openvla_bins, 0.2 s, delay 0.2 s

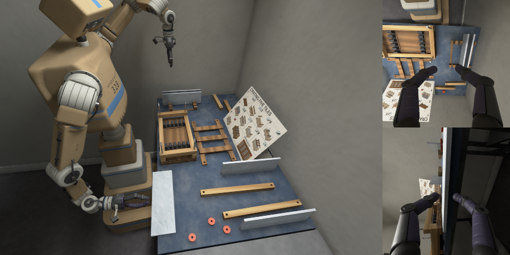R -213 342 823, 98 0 18, -12 74 66, 28, tips 0 -23 146, 0 22 147. L -125 -387 1050, -2 74 68, -23 -66 71, 36, tips 0 27 146, 0 -26 146. Base. Camera 821, 2 -74 -68

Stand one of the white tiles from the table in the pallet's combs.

137 128 130 128 128 128 49 128 127 128 128 128 128 128 128 128 128 128 128 74 128 128 128 128 128 128 128 128 128
